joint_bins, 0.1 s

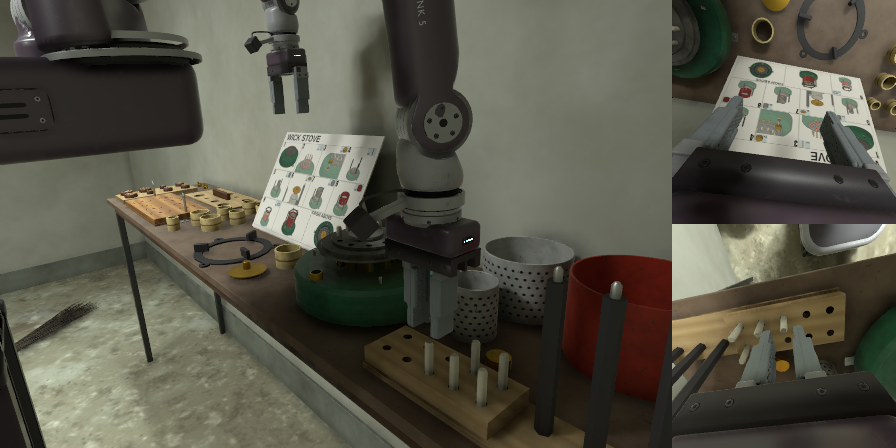R joints 30 23 76 74 1 8 -32, 305 -331 102, 0 0 -100, 0 100 0, 25. L joints 7 38 -2 101 1 43 -8, 487 240 338, 0 -1 -100, 0 100 -1, 94. Torso joints 880. Base. Camera -36 -625 352, 57 77 -28, 80 -60 -6

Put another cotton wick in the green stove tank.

128 134 128 124 128 126 128 67 128 128 128 128 128 128 128 255 128 128 128 128
